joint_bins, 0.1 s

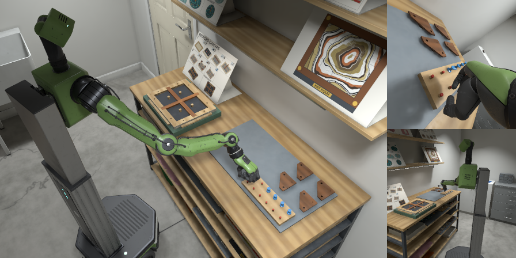R joints 22 47 48 -69 57, 403 -695 54, -24 -12 -96, 18 -98 7, 9, tips 18 30 106, 18 64 108, 6 43 74, -10 40 66. Torso joints 819. Base. Camera -404 -1173 1294, 51 51 -70, 66 -75 -6

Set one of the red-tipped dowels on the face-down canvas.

126 127 127 134 125 20 128 128 128 128 130 129 127 128 129 128 128 128 128 128 128 128
